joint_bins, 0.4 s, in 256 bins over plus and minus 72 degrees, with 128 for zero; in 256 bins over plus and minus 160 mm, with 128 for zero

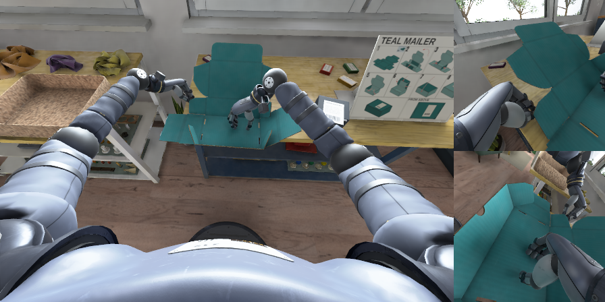R joints 53 18 -50 77 70 -81 -34, 552 -33 770, -10 -9 -99, 20 97 -11, 36, tips 15 21 124, 21 73 125, 4 72 125, -13 73 121, -27 75 109. L joints 58 33 -53 52 102 -53 -19, 688 195 779, -12 -52 -85, -91 39 -11, 0, tips 14 -42 124, 21 -51 126, 4 -49 125, -13 -51 122, -28 -53 109. Torso joints 592. Base. Head 3 59. Camera 113 2 1288, 52 3 -85, 5 -100 0

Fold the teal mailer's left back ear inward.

128 128 128 128 128 128 128 138 128 128 128 128 127 128 128 129 128 128 128 128 128 128 128 114 146 130 162 137 139 149 0 128 128 128 128 128 128 128 128 128 128 128 128 128 128 128 128 128 128 128 128 128
